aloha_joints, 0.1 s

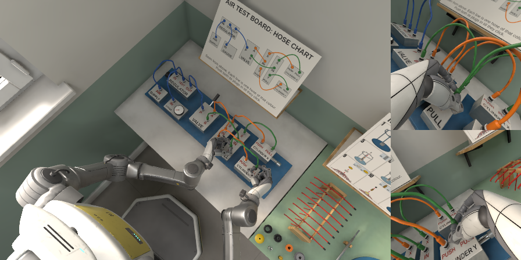R joints 0 34 -31 110 -17 -36 125, 603 -225 848, 56 67 -48, 75 -66 -4, 0, tips 18 41 122, 18 65 124, 7 48 69, -11 46 62. L joints 21 7 -61 82 -45 -60 157, 622 -85 813, 63 -63 -45, -69 -73 5, 0, tips 18 -41 122, 18 -66 124, 7 -48 69, -11 -46 62. Torso joints 756. Base. Camera 329 -218 2036, 20 24 -95, 61 -79 -7
[0.374, 0.126, -1.063, 1.430, -0.778, -1.050, 2.749, 0.00, 0.018, -0.041, 0.122, 0.018, -0.066, 0.124, 0.007, -0.048, 0.069, -0.011, -0.046, 0.062, 0.000, 0.597, -0.543, 1.912, -0.297, -0.630, 2.186, 0.00, 0.018, 0.041, 0.122, 0.018, 0.065, 0.124, 0.007, 0.048, 0.069, -0.011, 0.046, 0.062, 0.756, 0.000, 0.000, 0.000]

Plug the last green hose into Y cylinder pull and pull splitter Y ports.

[0.377, 0.125, -1.064, 1.427, -0.774, -1.055, 2.737, 0.00, 0.019, -0.046, 0.121, 0.019, -0.062, 0.122, 0.007, -0.048, 0.069, -0.011, -0.046, 0.061, -0.009, 0.582, -0.532, 1.898, -0.324, -0.606, 2.185, 0.00, 0.019, 0.045, 0.121, 0.019, 0.061, 0.122, 0.007, 0.049, 0.069, -0.011, 0.046, 0.062, 0.756, 0.000, 0.000, 0.000]
